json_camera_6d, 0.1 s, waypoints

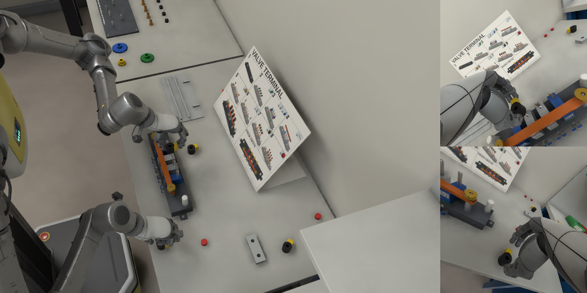R -176 278 1247, -2 60 80, 99 -11 11, 48, tips 13 19 134, 26 83 136, 7 83 135, -11 44 71. L -160 -5 1367, -1 59 81, -95 25 -19, 35, tips 14 -26 134, 26 -77 135, 7 -77 136, -11 -46 60. Base. Camera 1221, 2 -60 -80
{"right": {"position": [-0.176, 0.278, 1.247], "rotation": [-0.151, -0.795, 0.588, 0.988, -0.107, 0.109], "gripper": 0.048, "thumb": [0.013, 0.019, 0.134], "index": [0.026, 0.083, 0.136], "middle": [0.007, 0.083, 0.135], "ring": [-0.011, 0.044, 0.071]}, "left": {"position": [-0.160, -0.005, 1.367], "rotation": [0.313, 0.768, -0.559, -0.950, 0.249, -0.189], "gripper": 0.035, "thumb": [0.014, -0.026, 0.134], "index": [0.026, -0.077, 0.135], "middle": [0.007, -0.077, 0.136], "ring": [-0.011, -0.046, 0.060]}, "base": [0.000, 0.000, 0.000]}

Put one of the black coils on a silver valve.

{"right": {"position": [-0.176, 0.278, 1.247], "rotation": [-0.155, -0.795, 0.586, 0.988, -0.110, 0.111], "gripper": 0.048, "thumb": [0.013, 0.019, 0.134], "index": [0.026, 0.083, 0.135], "middle": [0.007, 0.083, 0.135], "ring": [-0.011, 0.044, 0.070]}, "left": {"position": [-0.160, -0.002, 1.370], "rotation": [0.313, 0.769, -0.558, -0.950, 0.249, -0.189], "gripper": 0.020, "thumb": [0.014, -0.038, 0.132], "index": [0.025, -0.071, 0.134], "middle": [0.007, -0.070, 0.133], "ring": [-0.011, -0.046, 0.060]}, "base": [0.000, 0.000, 0.000]}
